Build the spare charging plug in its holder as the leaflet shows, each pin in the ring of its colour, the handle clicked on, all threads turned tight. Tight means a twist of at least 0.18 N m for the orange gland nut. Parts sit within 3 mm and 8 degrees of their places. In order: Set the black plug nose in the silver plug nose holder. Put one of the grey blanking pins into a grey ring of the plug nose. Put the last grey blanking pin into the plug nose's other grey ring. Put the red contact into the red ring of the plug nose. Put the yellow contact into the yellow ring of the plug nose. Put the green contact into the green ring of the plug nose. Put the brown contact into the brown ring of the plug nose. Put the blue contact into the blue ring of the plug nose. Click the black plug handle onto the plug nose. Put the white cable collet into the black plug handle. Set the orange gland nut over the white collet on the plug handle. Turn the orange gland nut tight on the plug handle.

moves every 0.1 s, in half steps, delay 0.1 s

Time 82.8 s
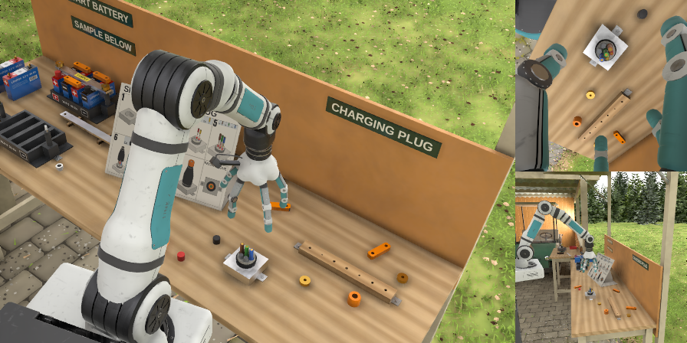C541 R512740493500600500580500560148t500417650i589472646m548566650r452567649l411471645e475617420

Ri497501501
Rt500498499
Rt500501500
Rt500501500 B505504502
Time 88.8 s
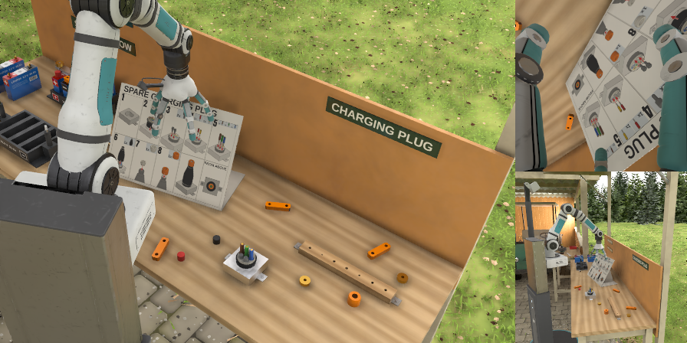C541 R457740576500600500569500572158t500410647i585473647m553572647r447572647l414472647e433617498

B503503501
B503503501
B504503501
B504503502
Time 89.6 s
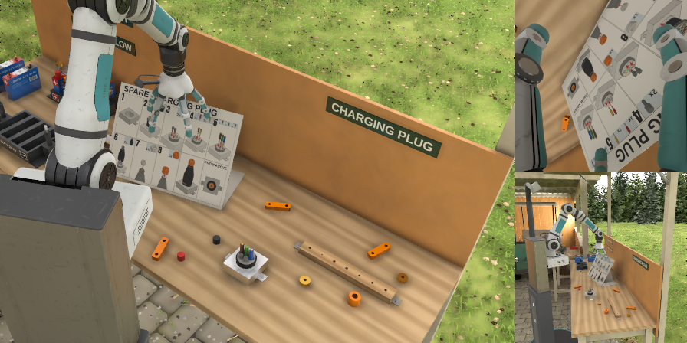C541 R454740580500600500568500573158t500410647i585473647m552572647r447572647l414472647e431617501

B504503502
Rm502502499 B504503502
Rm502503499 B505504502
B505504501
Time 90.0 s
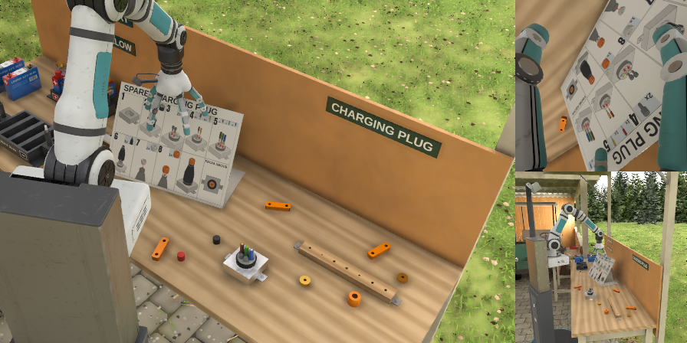C541 R452740582500600500568500573158t500410647i585473647m552572647r447572647l414472647e429617504

B504503501
Rm502502499 B504503502
B504503502
B504503501
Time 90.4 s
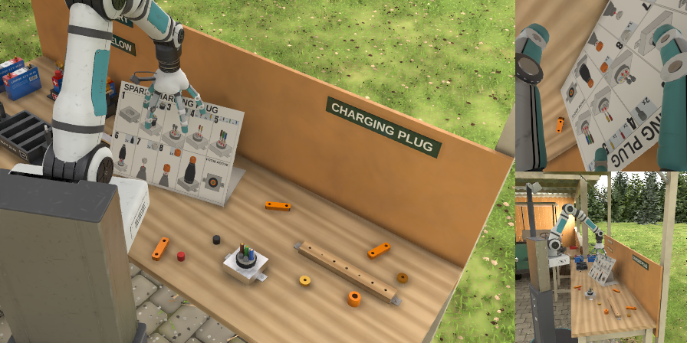C541 R450740584500600500568500574158t500410647i585473647m553573647r447572647l414472647e428617505

B504503501
B504504502
B504503502
B504503501
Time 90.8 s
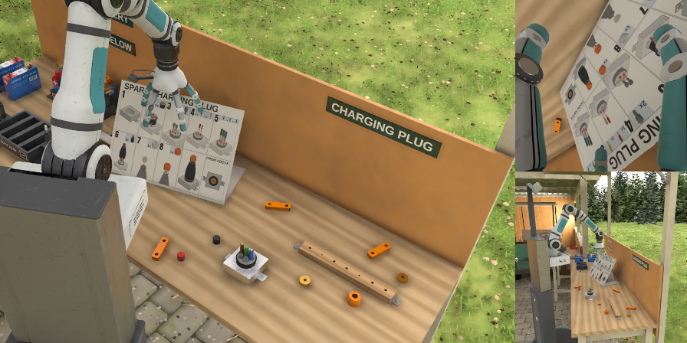C541 R448740587500600500567500574158t500410647i585473647m553573647r447572647l414472647e426617508

Rm502501499 B504503501
B503503501
B503502502
B503502501
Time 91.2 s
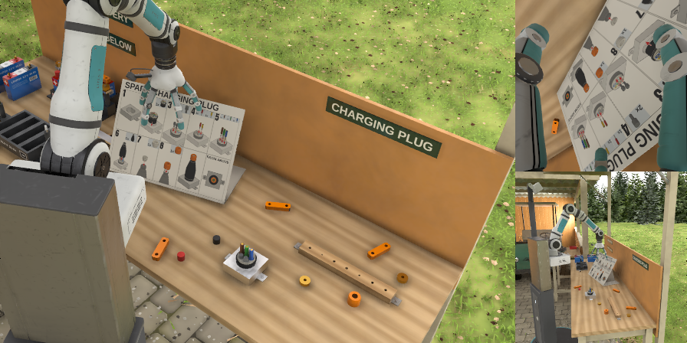C541 R447740588500600500567500574158t500410647i585473647m553573647r447572647l414472647e425617509

B503502501
B502502501
Rm501501499 B502502501
B502502501
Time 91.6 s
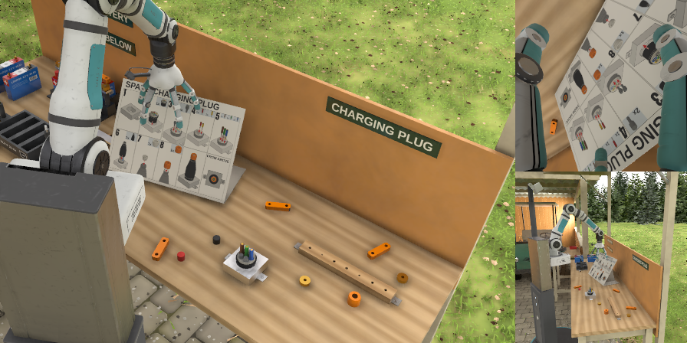C541 R446740590500600500567500574158t500410647i585473647m553573647r447572647l414472647e425617510

hold
B501501500
hold
B501501501
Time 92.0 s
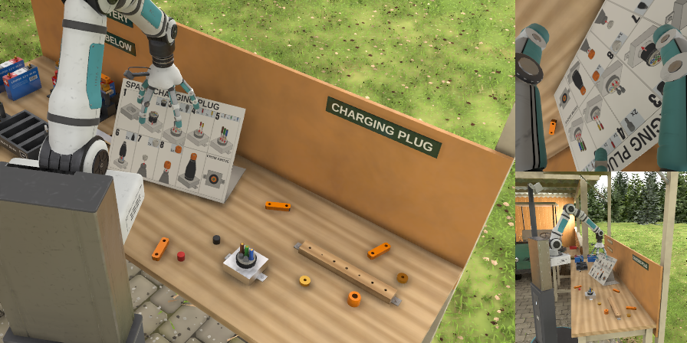C541 R445740590500600500567500575158t500410647i585473647m553572647r447572647l414472647e424617511

hold
Rm501502499
B501500500
Rm501503499 B502501500
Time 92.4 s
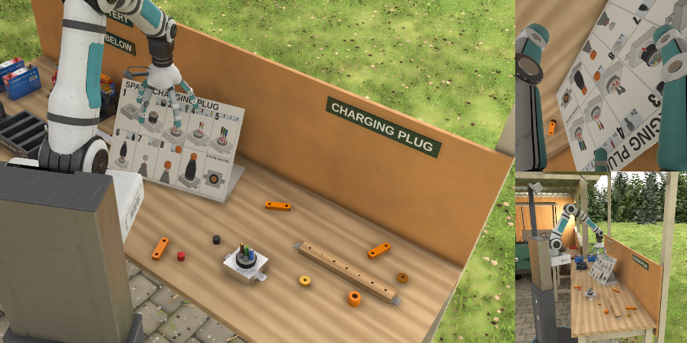C541 R445740591500600500566500575158t500410647i585473647m553573646r447572647l414472647e424617511

Rm501502500 B503502501
B504504502
B506505502
Rm501501499 B507505502
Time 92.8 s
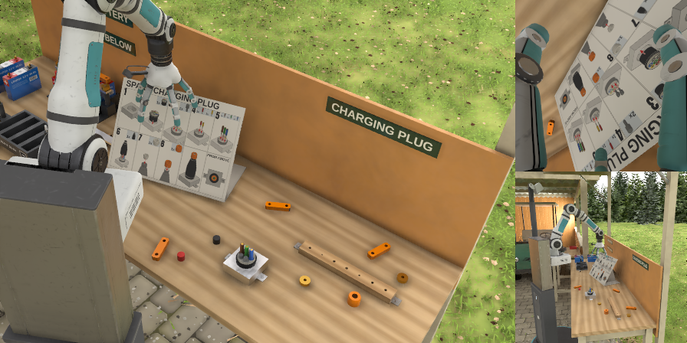C541 R443740593500600500566500575158t500410647i585473647m553573647r447572647l414472647e422617513

Rm501501499 B508506503
B508506503
B508506503
B507506503
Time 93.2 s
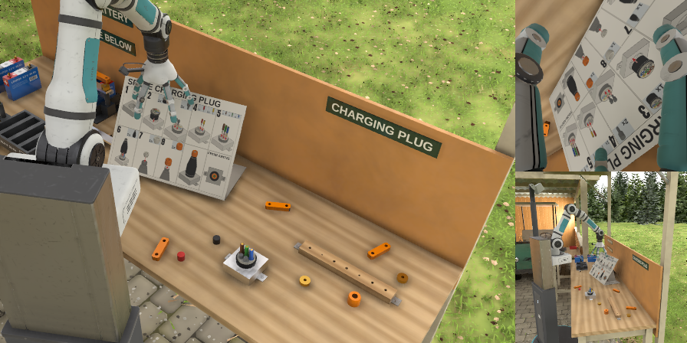C541 R440740597500600500566500575158t500410647i585473647m552573647r447572647l414472647e420617517

B507506503
B507505503
Rm502501499 B506505502
B504504501
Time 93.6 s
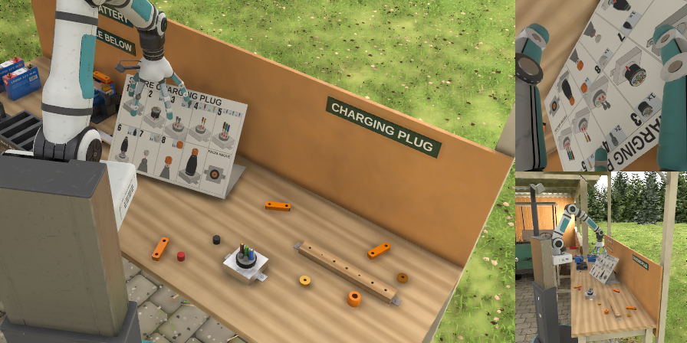C541 R437740600500600500565500576158t500410647i585473647m553573647r447572647l414472647e417617521

B503503501
hold
hold
hold
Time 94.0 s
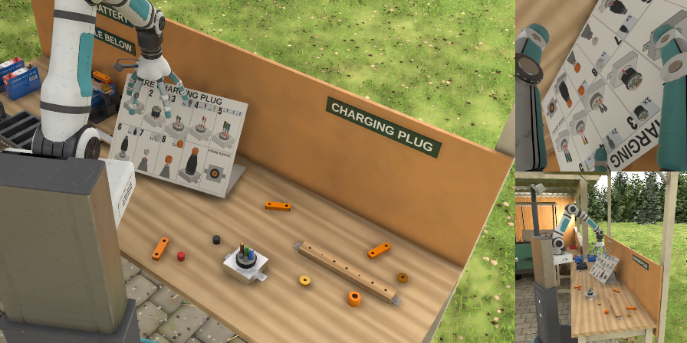C541 R436740601500600500565500576158t500410647i585473647m553572647r447572647l414472647e417617521

Rm501502499 E499500
E484499
E455497
R502498498 E421494
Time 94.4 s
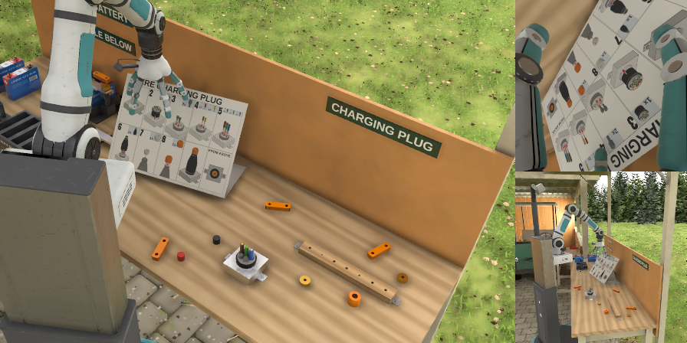C541 R436740601500600500565500576158t500410647i585473647m554573646r447572647l414472647e417617521

E396492
Rm500502499 E389492
E401493
E432495
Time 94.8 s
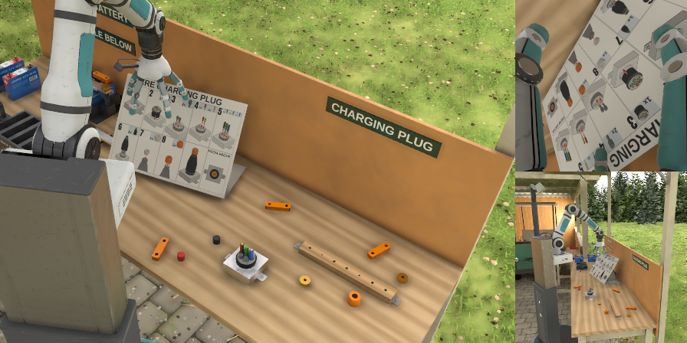C541 R436740601500600500565500576158t500410647i585473647m553572646r447572647l414472647e417617521

hold
hold
hold
hold
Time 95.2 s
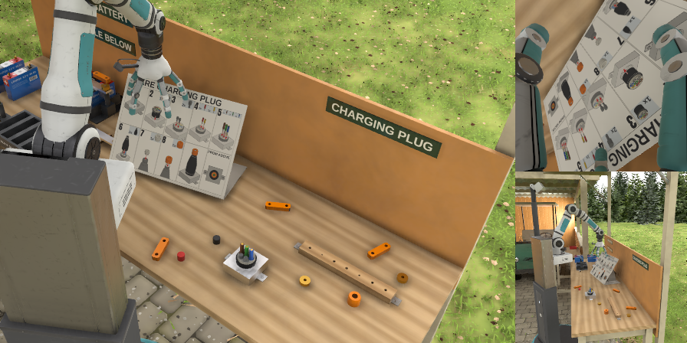C541 R436740601500600500565500576158t500410647i585473647m553573646r447572647l414472647e417617521

Rm501502500
hold
hold
hold
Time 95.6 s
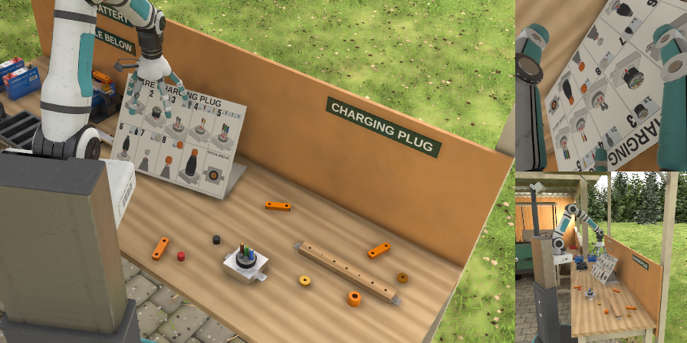C541 R436740601500600500565500576158t500410647i585473647m553573647r447572647l414472647e417617521

hold
hold
hold
Rm501502499
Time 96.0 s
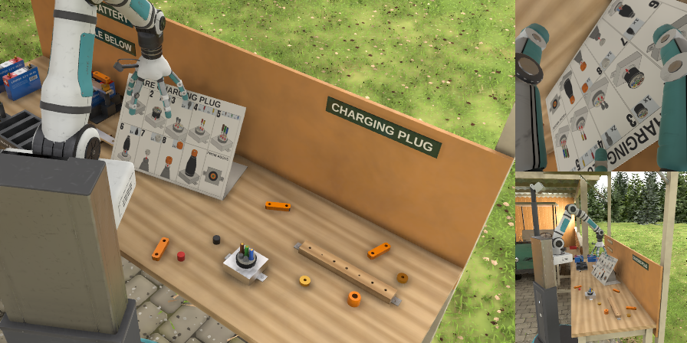C541 R436740601500600500565500576158t500410647i585473647m553573647r447572647l414472647e417617521

hold
hold
hold
R501488496
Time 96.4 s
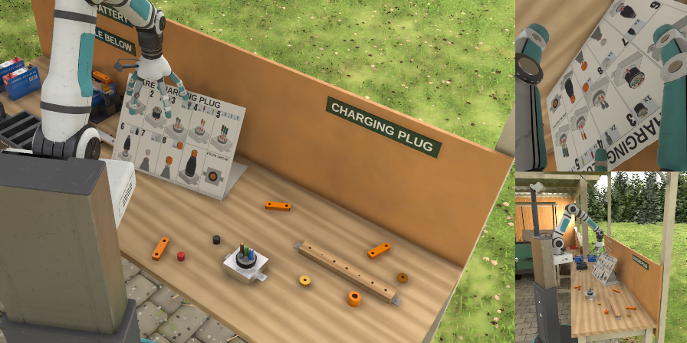C541 R436740601500600500565500576158t500410647i585473647m553573647r447572647l414472647e417617521

R501478496
R507472499500496500500m500499500
R518472504500490500500m499499500
R538478509500482500500
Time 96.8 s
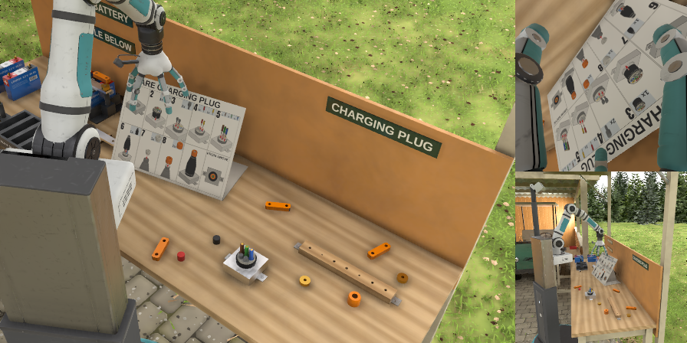C541 R437735601500600500562500578158t500410647i585473647m553573646r447572647l414472647e417616519

R552486512500476500500
R561496512500474500500
R558504512501474501500
R543514508500480500500
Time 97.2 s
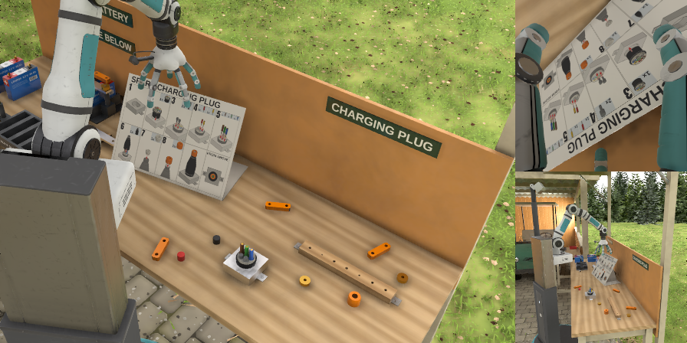C541 R449734605499600500546500589158t500410647i585473647m553573646r447572647l414472647e421618522

R525520503501488499500
R511526500501494499500
R504528499
R500518497
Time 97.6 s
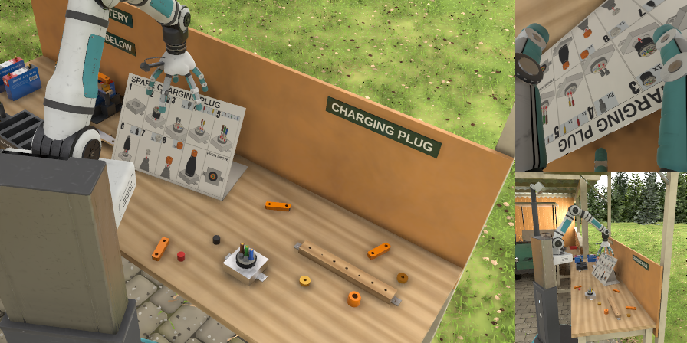C541 R453739605500600500541500591158t500410647i585473647m553573646r447572647l414472647e423620525

hold
R500498497
hold
hold
hold
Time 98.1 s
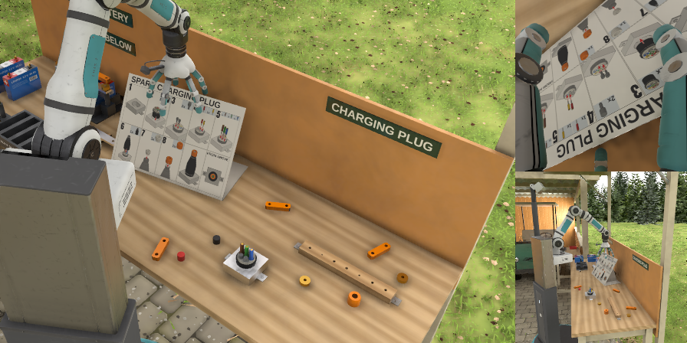C541 R453740605500600500541500591158t500410647i585473647m553573646r447572647l414472647e423620526

R499498499
hold
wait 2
R499498493
R496498487
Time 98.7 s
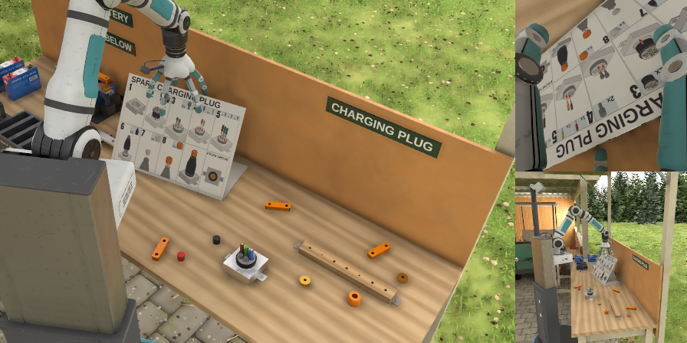C541 R452740605500600500541500591158t500410647i585473647m553573646r447572647l414472647e423620526

R496498484
R497498483
R498498482500498500500
R498498479
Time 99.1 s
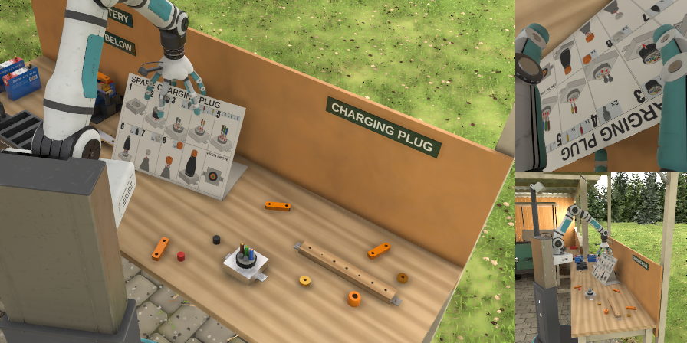C541 R451740602500600500540500591158t500410647i585473647m553574646r447573647l414472647e423619524

R498498476m500498501
R498500473500498500500
R498500473
R498498473499498501500
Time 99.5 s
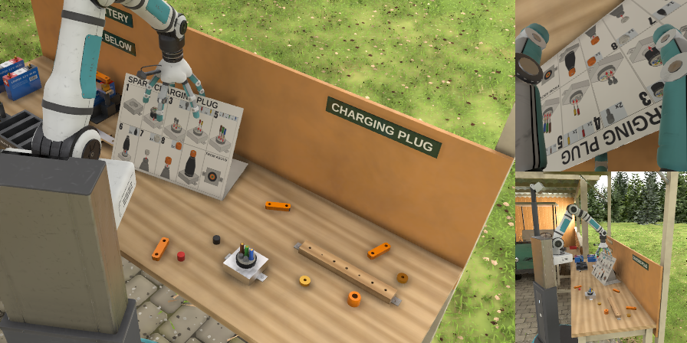C541 R451740597500600500539500592158t500410647i585473647m554575646r447573647l414472647e422617520

R498498473m498497502
R498500473500498500500m498496502
R500498477
R500498480
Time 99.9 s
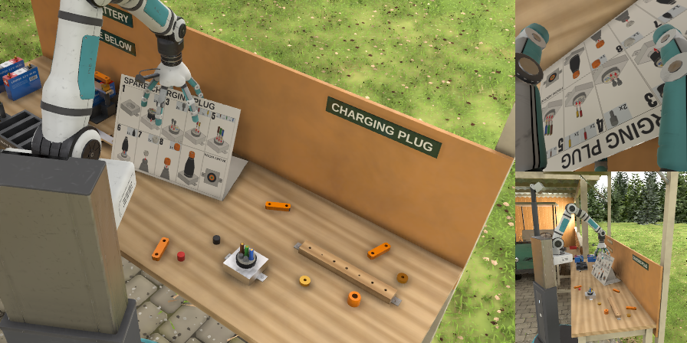C541 R450740592500600501538500592158t500410647i585473647m554573647r447573647l414472647e421615517

R500500483
R500500489m498497501
R501498493500498500500
hold
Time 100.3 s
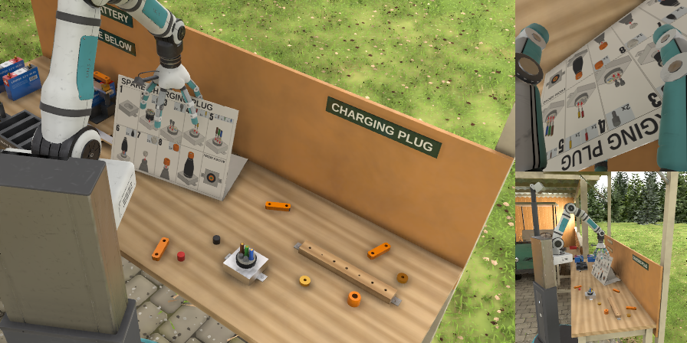C541 R450740590500600501538500593158t500410647i585473647m552571647r447573647l414472647e421615515

R501490499
R503480503t500502500i498500500m499500500r501498500l502501500
R501462501t500505500i495501500m500501500r503496500l505502500
R501450499t500506500i494502500r504495500l506502500
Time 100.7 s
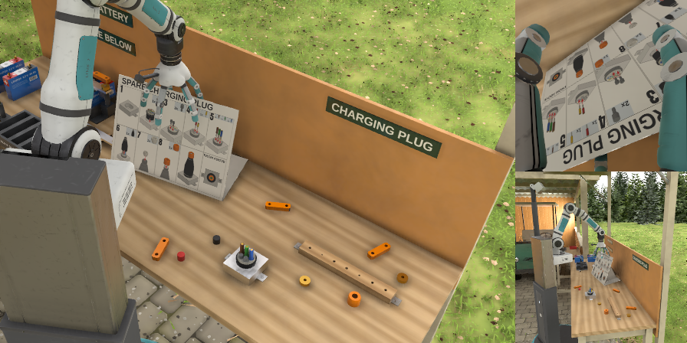C541 R451737591500600500538500593158t500411647i584473647m551571647r448571647l415473647e420614515

R500452497t500508500i493502500m501501500l508502500
R500466497t500503500i496501500r503497500l504501500
R500482500t500502500i497501500r502497500l503501500
Rt500501500i498501500r502497500l502501500
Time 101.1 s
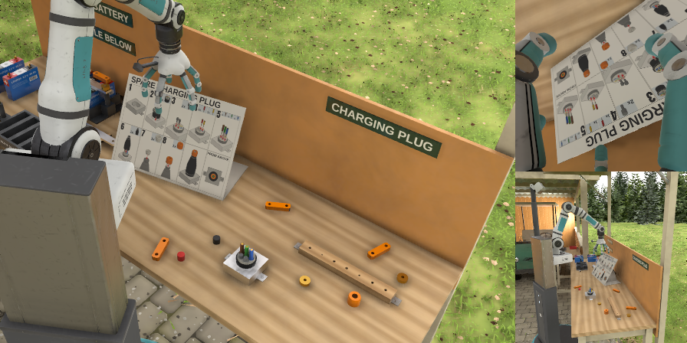C541 R450729591500600501538500593152t500419647i576475647m552573647r453566647l424475647e418612510

Rt500502500
Rt500502500
Rt500500501i498501500m498496501r502498500l502501500
Rt500504501i492503501m494491503r505493501l508502501
Rt500499499i500500499m500500499r500500499l499500499
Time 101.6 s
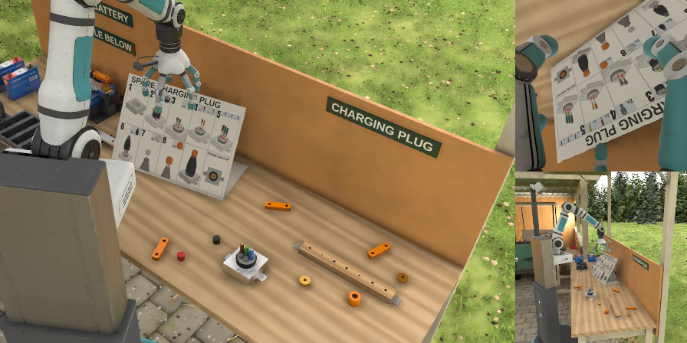C541 R450729591500600500538500593146t500421648i573476647m551571648r455563647l426476647e418612510

Rt500501499i502499499m500500498r498502499l498499499
Rt500501499i503499499m499499498r498502499l497499499
R497498506t500505500i498501500m496494499r501498500l503501500
R493496516497500500500t500508500i494502500m494492500r504494500l507502500
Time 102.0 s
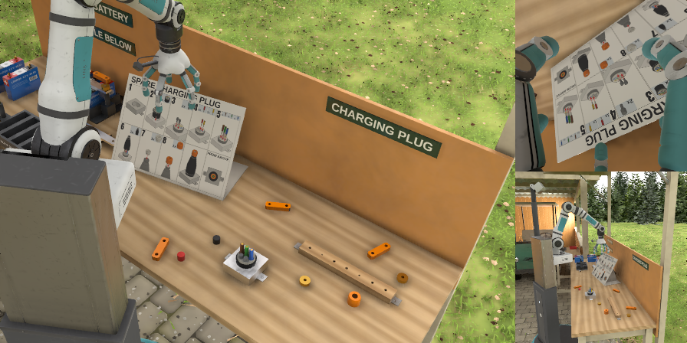C541 R450729591500600500538500593141t500423647i573476647m549567647r455562646l427476647e418613511

R489496526t500510500i491503500m494492500r506492500l510503500
R486494534499500501500t500508500i489503500m494492500r507491500l510503500
R484496543496502504500t500505500i489503500m494491500r507491500l510504500
R482496550493502504500t500504500i489503500m493491500r507491500l511504500
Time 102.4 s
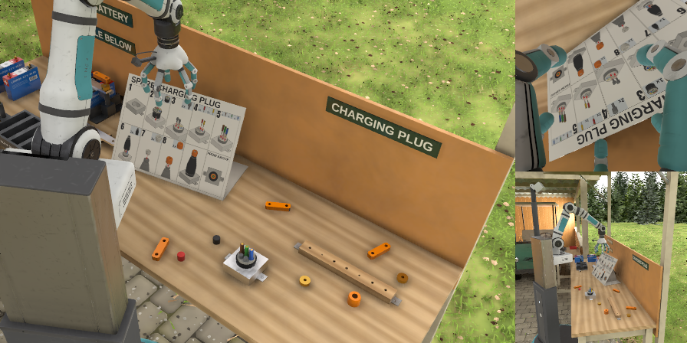C541 R448728596500600499538501593121t500433647i564479647m542558647r461554646l436479647e419614514

R481498554492502503500t500505500i489504500m493491500r506491500l511504500
R479498558492502503500t500507500i489504500m493491500r506491500l511503500
R479502561490502504500t500508500i489504500m493491500r507491500l511503500
R479504561489502506500t500508500i489503500m493491500r507491500l511503500
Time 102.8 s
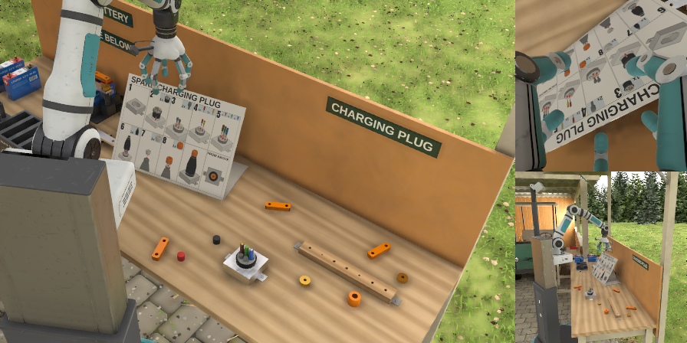C541 R443728610496600491539509592096t500440647i549484647m533546647r469542646l451484647e420622529

R481506557489502506500t500508500i494502500m493490500r506492500l510503500
R481508554489502506500t500509500i495502500m494491500r503496500l505502500
R481512545489502506500t500510500i496501500m497496500r502497500l503501500
R482516538490502504500i499500500r500499500
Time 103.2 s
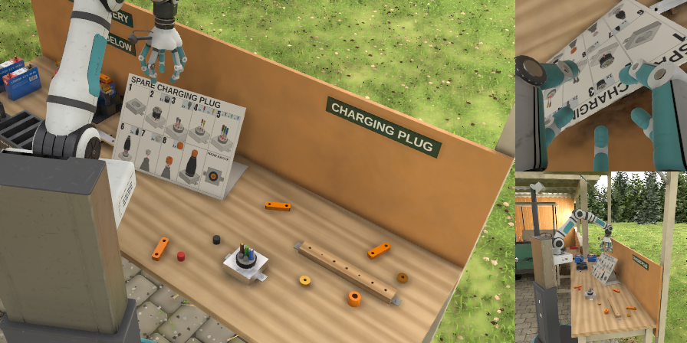C541 R439730623492598482540520590073t500451647i541487647m525535647r475534646l461487647e422632543

R486516528494502503500t500503499i493502499m496495499r504494499l507502499
R488518521497502503500t500501500i499500500m500499500r500499500l501500500
R489520511t500504500m499499500
R490522504t500504499i497501499m498497499r502498499l503501499
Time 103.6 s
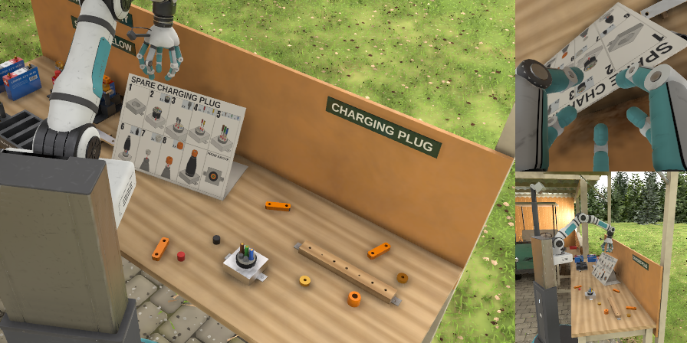C541 R435734629490597477541525588065t500457647i537488646m523532647r477531646l464488646e422639549

R490520499t500501500i501500500m500499500r500501500l499500500
R491522494t500501500m501500500
R494520492
R497520489
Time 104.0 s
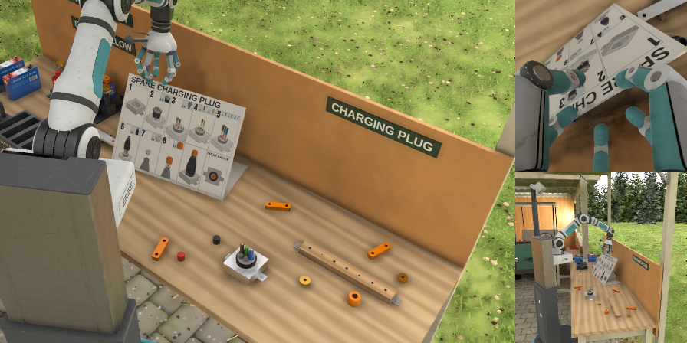C541 R433739629490597478541525588063t500460646i537488646m523531646r477532646l463488646e421640550

R497518489m500501500l499500500
R497514489
R499508493
hold
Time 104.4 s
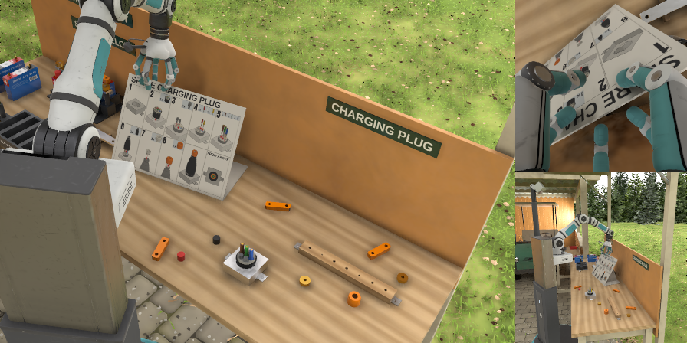C541 R432743627490597478541525588063t500460646i538488646m523532646r477532646l462488646e421640550

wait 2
Rt500502500i498501500m499498500r501498500l502501500
Rt500504500i496501500m497496500r502497500l504501500
Rt500504500i496501500r502497500l504501500
Rt500504500i496501500m497496500r502497500l504501500
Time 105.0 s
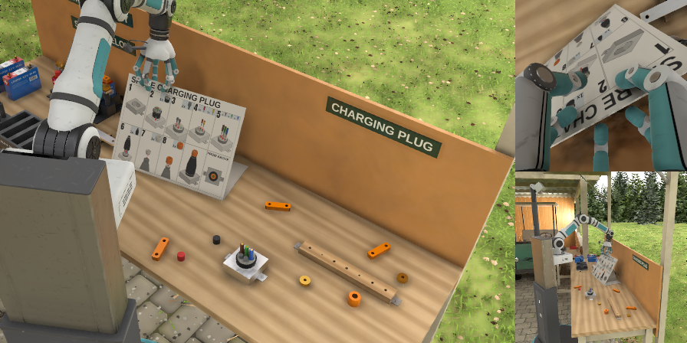C541 R432743627490597478541525588057t500464646i535489646m521529646r478530646l465489646e421640550

Rt500504500i496501500m497496500r502497500l504501500
Rt500504500i496501500m497496500r502497500l504501500
Rt500504500i496502500m497496500r502497500l504501500
Rt500504500i496502500m497496500r502497500l504502500
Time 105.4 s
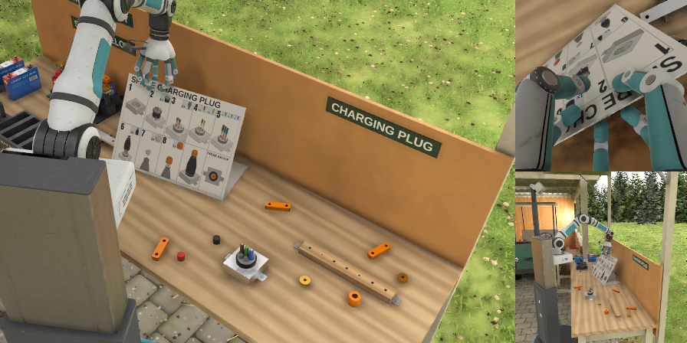C541 R432743627490597478541525588048t500468646i531490646m518525646r480527646l469490646e421640550

Rt500504500i496502500m497496500r502497500l504502500
Rt500504500i496501500m497496500r502497500l504502500
Rt500504500i495501500m497496500r502497500l505501500
Rt500504500i495501500m497496500r502497500l505501500
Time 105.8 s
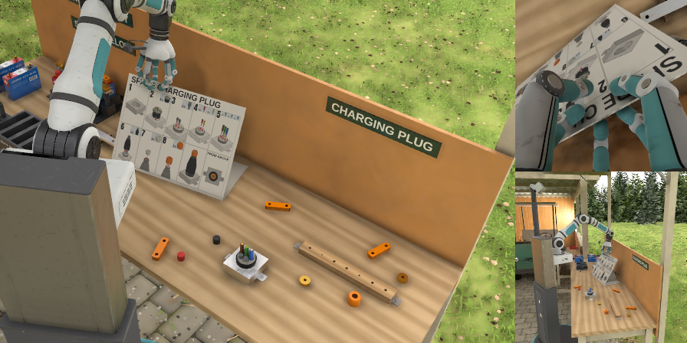C541 R432743627490597478541525588037t500474646i526492647m515520647r483523646l474492647e421640550

Rt500504500i495501500m497496500r502497500l505501500
Rt500504500i495502500m497496500r503497500l505502500
Rt500504500i495502500m497496500r503497500l505502500
Rt500504500i495502500m497496500r503496500l505502500
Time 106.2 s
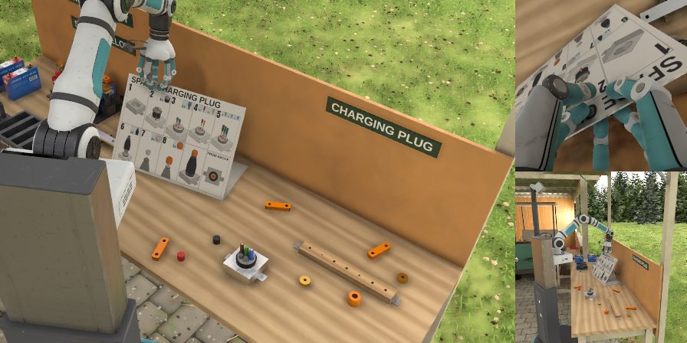C541 R432743627490597478541525588027t500479646i520493647m511516647r486520646l480494647e421640550

Rt500504500i495502500m497496500r502496500l505502500
Rt500504500i495502500m497496500r502496500l505502500
Rt500504500i494502499m497495499r503496500l506502499
Rt500504500i494502499m499499499r503496500l506502499
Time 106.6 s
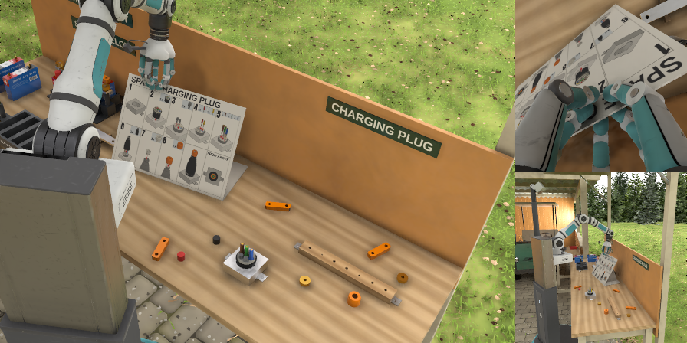C541 R432743627490597478541525588017t500484646i515495647m509512647r489515647l485495647e421640550

Rt500504500i494503499r503496500l506502499
Rt500504500i494503499r503496500l506503499
Rt500505500i494503499l506503499
Rt500505500i493503501r500500499l507503501
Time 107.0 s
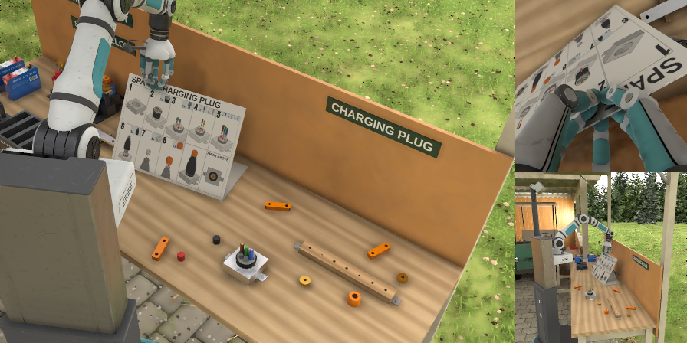C541 R432743627490597478541525588013t500488647i511495648m509513647r491513648l489495648e421640550

Rt500506500i492504501l508504501
Rt500507499
Rt500505497i492503495m498495498r503495498l508504495
Rt500506495i491503493m497494497r504493497l510504493
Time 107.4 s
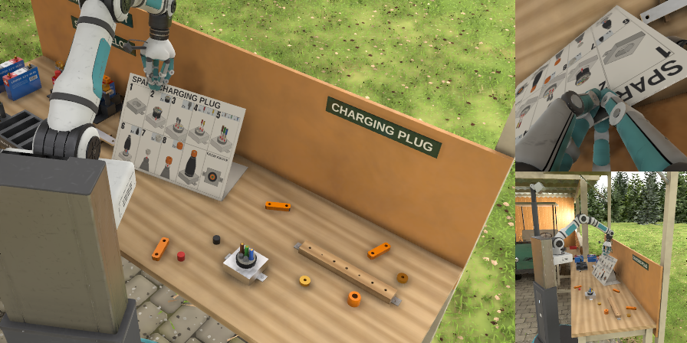C541 R432743627489597478541525588014t500489649i509497651m508514647r490515647l491497652e421640550

R501500496i491503493r504493497l509503493
R501500493
R503500489t500505497i492503495m498494497l508504495
R504500484
